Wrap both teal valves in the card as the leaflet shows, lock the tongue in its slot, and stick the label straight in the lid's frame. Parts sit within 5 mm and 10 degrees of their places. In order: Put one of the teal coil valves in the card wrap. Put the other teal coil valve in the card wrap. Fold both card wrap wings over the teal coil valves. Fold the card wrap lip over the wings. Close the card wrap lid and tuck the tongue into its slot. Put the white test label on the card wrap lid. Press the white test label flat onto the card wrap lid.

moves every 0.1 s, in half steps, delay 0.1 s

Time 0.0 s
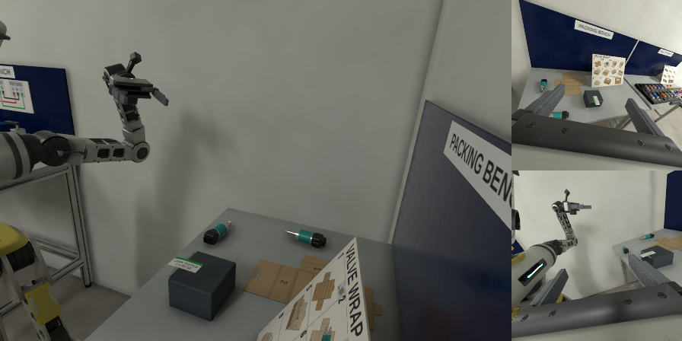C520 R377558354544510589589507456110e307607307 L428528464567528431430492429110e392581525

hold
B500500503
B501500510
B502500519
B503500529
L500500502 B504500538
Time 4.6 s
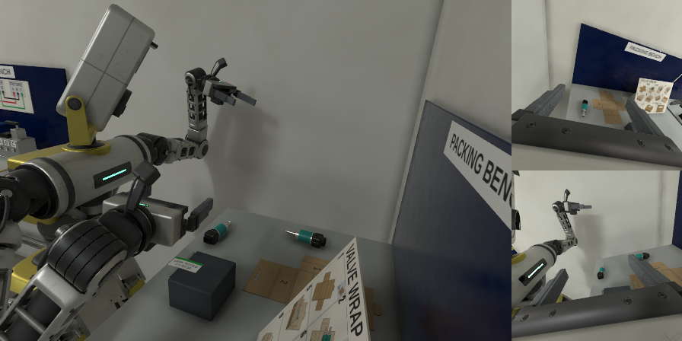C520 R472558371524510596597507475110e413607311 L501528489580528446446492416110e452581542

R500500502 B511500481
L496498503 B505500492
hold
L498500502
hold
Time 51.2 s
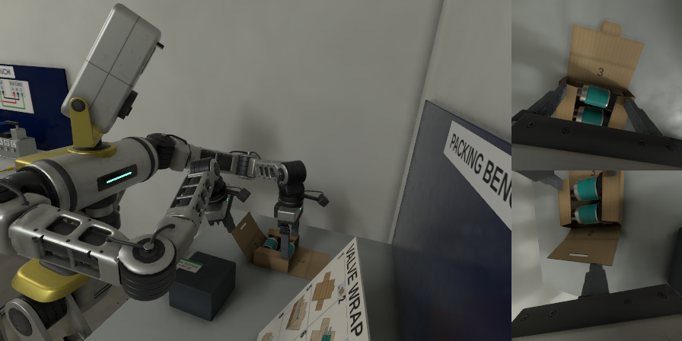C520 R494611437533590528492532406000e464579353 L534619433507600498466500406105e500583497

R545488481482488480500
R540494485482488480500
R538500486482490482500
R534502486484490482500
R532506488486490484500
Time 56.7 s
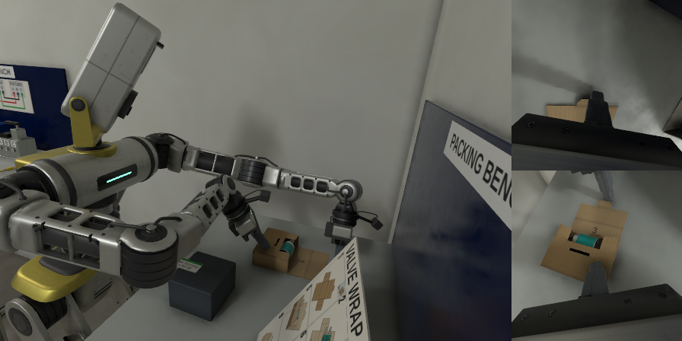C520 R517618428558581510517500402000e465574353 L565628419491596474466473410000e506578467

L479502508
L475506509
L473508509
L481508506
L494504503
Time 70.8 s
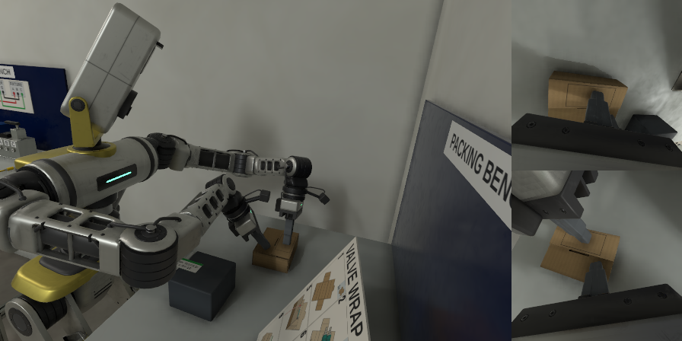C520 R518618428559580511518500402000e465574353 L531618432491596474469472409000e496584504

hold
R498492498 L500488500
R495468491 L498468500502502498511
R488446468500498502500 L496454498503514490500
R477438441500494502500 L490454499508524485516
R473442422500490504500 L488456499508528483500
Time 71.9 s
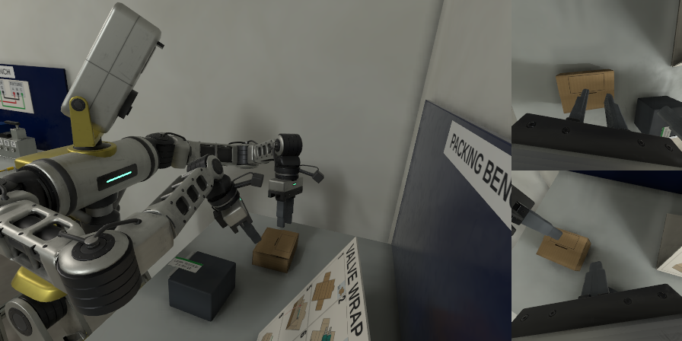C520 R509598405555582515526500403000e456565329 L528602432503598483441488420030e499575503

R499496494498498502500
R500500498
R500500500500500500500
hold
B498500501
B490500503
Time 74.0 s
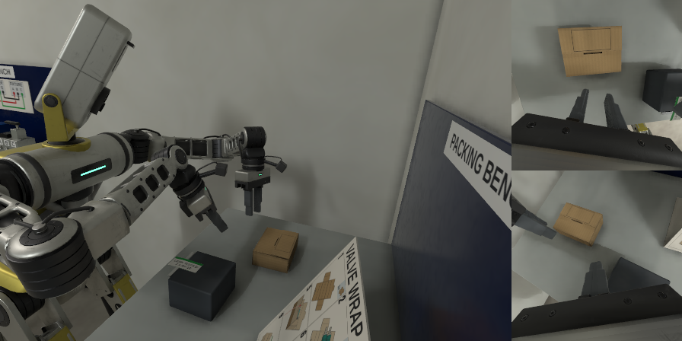C520 R489596412553583517531500405000e438564335 L506601444506599484440491420030e476574514

R479496421500498502500 L460500465508528483500
R475494408500498502500 L458500463508530483500e510480485
R473492404500496502500 L456500463508530483500e513476479
R473494404e423502434 L456498463508528483500e513484471
R475494404498498502500 L456500463508528483500e514480469
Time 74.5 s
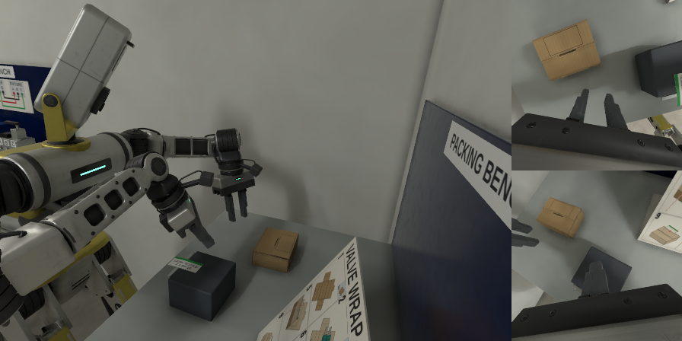C520 R482595388551584519534500406000e418566314 L494601434520597489420510441030e479570507

R475492406498498502500 L456498463508530483500e514468467
R474496410500498504500 L456500463510530483500e515472461
R479496421500498502500 L458498463510530483500e513468457
R487496444 L456500463508530483500e510470449
R492500469500498502500 L456500463508530483500e510474449
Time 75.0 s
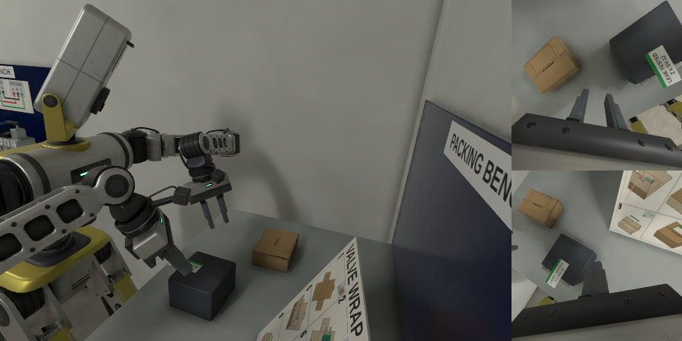C520 R476593366550584519536500407000e401566305 L483601424532594490411526464030e482563499

R496498481 L456498461508530483500e507464442
R497498488 L456498461508528481500e505460440
R497500494 L456498461508528481500e501462438
L456498461508530483500e495456437
R500500500 L456500461510530483500e494460435
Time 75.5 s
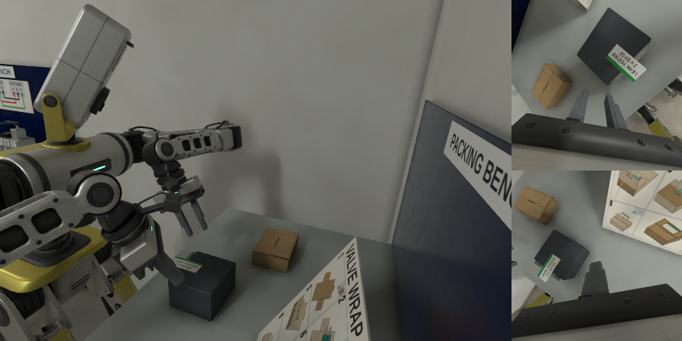C520 R474593360549585520536500407000e396566303 L470600413546588487411546495030e484551479

L458502463510530483500e490474432
L464510463508530483500
L472518464508528483500
L479522469508524485500
L488524478505520489500
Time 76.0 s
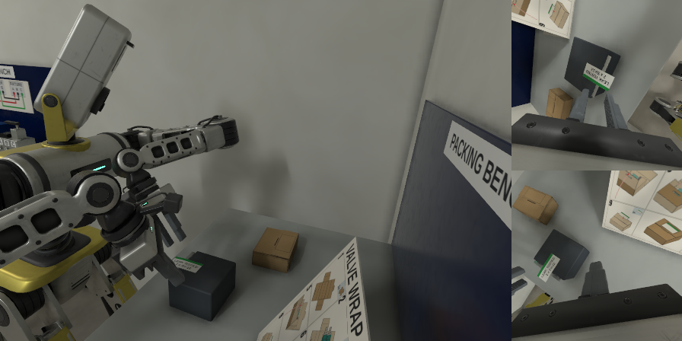C520 R474593360549585519536500407000e396566303 L461603403555581480421558520030e481548465

L495516489503512494500
hold
hold
hold
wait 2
L500498500
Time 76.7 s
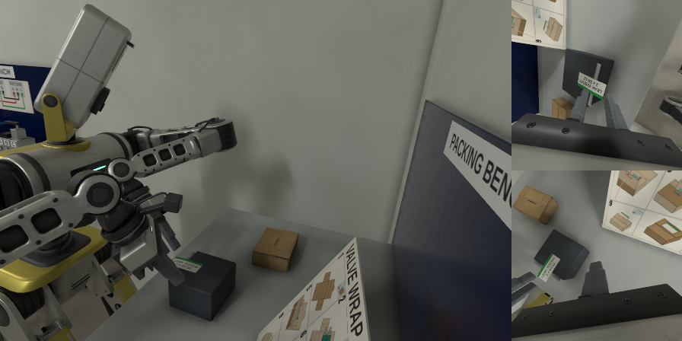C520 R474593360549585520536500407000e396566303 L459606400557579477427562529030e480548460

hold
hold
hold
L502514498504496498500
L504526497511492495500e488492466
L509530493513490495500e482480462
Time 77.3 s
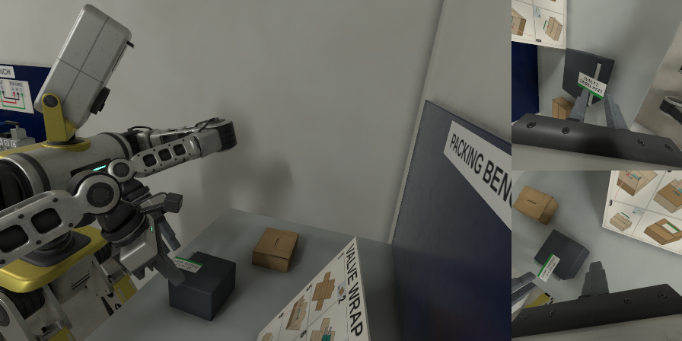C520 R474593360549585519536500407000e396566303 L459608400558579480427561529030e479548457

L513526493511492495500e485488470
L515516494
L517504494
L515494496
L508488497
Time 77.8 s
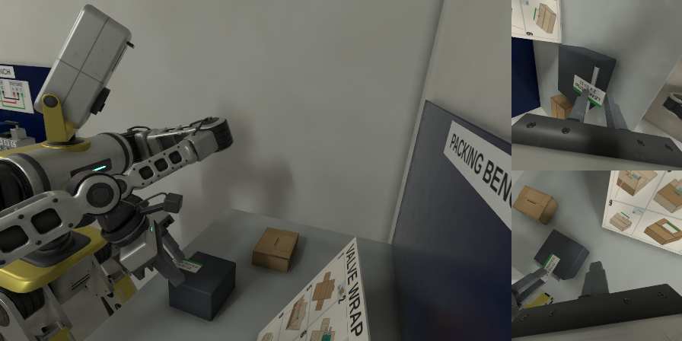C520 R474593360549585520536500407000e396566303 L463612399561578488427562529030e478546454

L504484497
L504484497500500500496
L500492498
L496502502
hold
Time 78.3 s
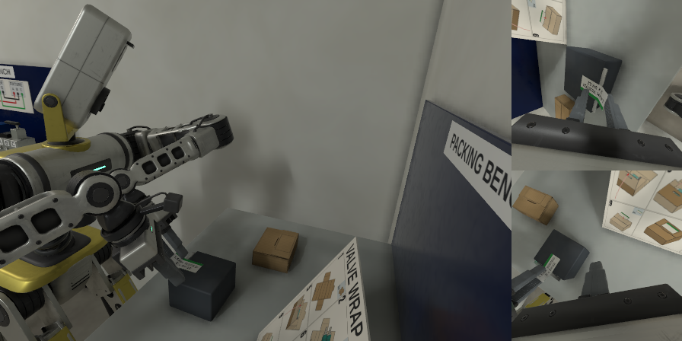C520 R474593360549585520536500407000e396566303 L464609398561578488427562530030e478545455

hold
hold
L500500500500500500474
hold
hold
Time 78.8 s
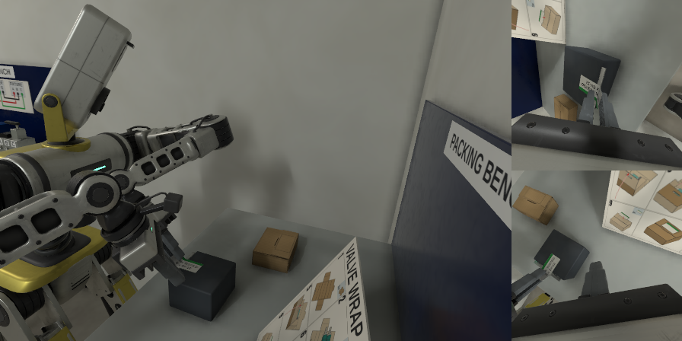C520 R474593360549585520536500407000e396566303 L464609398561578488427561530000e478545455

hold
hold
hold
L496482502
L490462503
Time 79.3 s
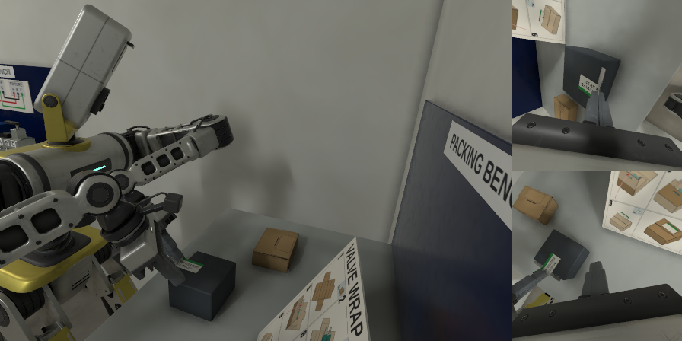C520 R474593360549585520536500407000e396566303 L464609398561578488427562529000e478545455

L487448505e489462507
L491444505e482442512
L507454509500510500500e492452535
L526468515500522500500
L548482524500530500500
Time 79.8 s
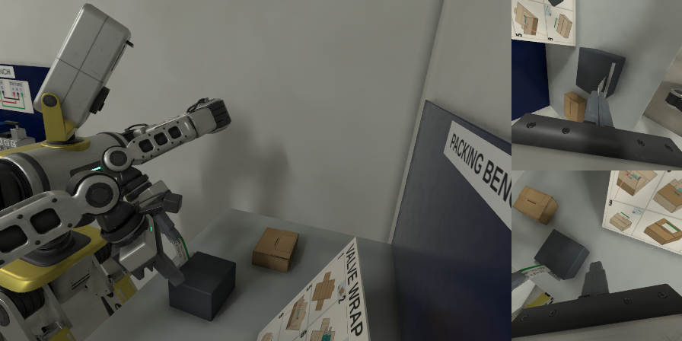C520 R474593360549585520536500407000e396566303 L464595401560578483430562535000e476534463

L559492525500536500500e525526610
L561498527500538500500e518538615
R502500500 L561500527500538500500
R507500507 L563500528500536500500
R514504516 L563500528500536500500
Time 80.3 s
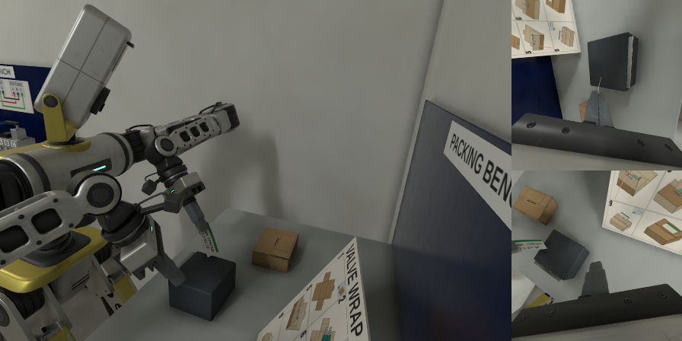C520 R474593360549585520536500407000e396566303 L479594407552578465444562555000e480540488

R525508529500498500500 L563502528500538498500
R535510542500496500500 L561504527500538498500
R549514562500494500500 L561504527502538500500
R561516576498494500500 L561504529502538500500
R567518581500494500500 L559506529500538500500
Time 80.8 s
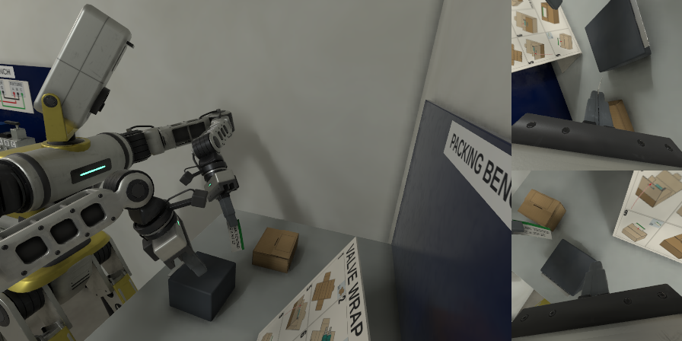C520 R484596372548585521540500408000e408567308 L496595414537579450466561572000e475550513

R569518583500492500500 L559508529498538500500
R569518583500492498500 L559508529498538498500
R569516583500494498500 L559510531500538498500
R567516582500494498500 L559512531500538498500
R569516583500492498500 L559514529500538498500
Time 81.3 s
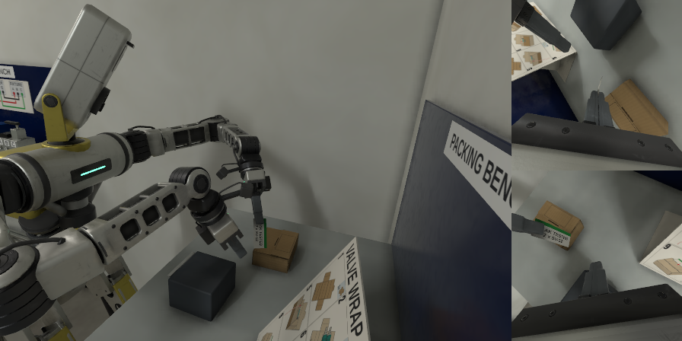C520 R503601395547585524545500411000e431569325 L512597423517578440493562578000e472557521

R569518583500492498500 L559514529502538498500
R567518581500494500500 L557514529502538498500
R556514567500496500500 L551512528500534500500
R544510552500496498500 L542510523500528500500
R528506532 L526506515500520498500
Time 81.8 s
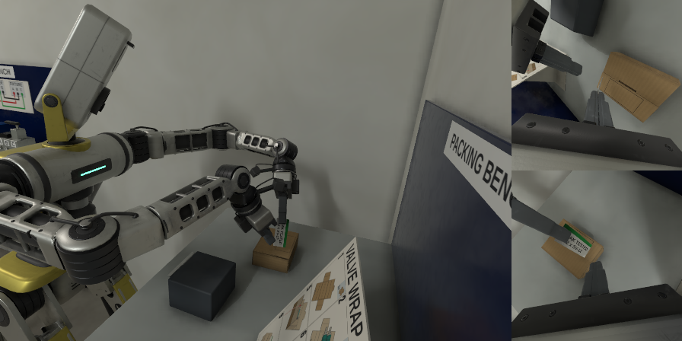C520 R520605416545585527551500414000e444570349 L528601431496578437519562576000e476562515

R516502516 L515504508500510498500
R509500509
R507500509500498500500
R505500507
hold
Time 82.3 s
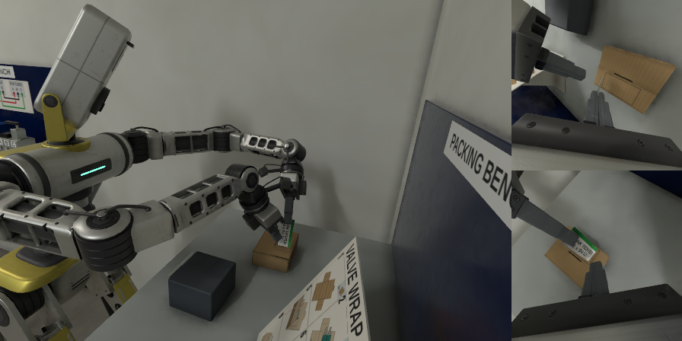C520 R524606420545585527552500415000e447570357 L530602432492578438525562575000e478563511

L500500500500502500500
hold
L500500500
L500502502
L501514506
R500502498 L501526510
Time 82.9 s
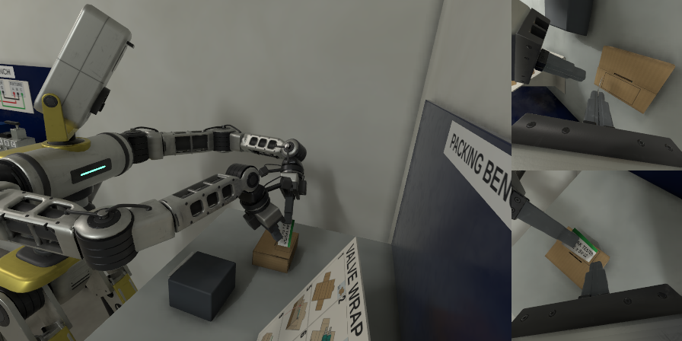C520 R524606420545585527552500415000e447570357 L530602432492578438526562574000e478564511

R502508498 L504530519e499506508
R506512501 L507530523
R508518501 L508532521
R508520501 L506534517
R506516501 L505532513
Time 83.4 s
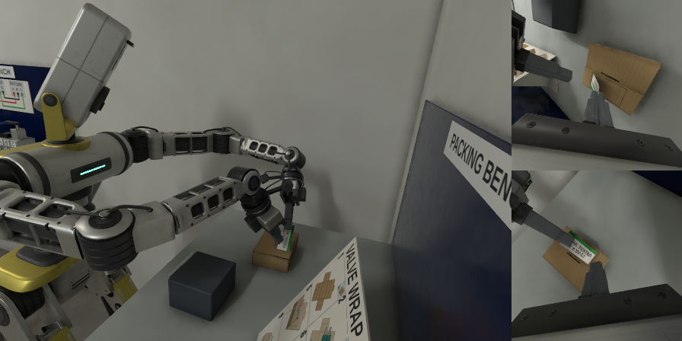C520 R525609420545585527552500415000e447571358 L532611437492578438526562574000e477567513

R504512500 L501528506
L500518502
L500506500
hold
hold
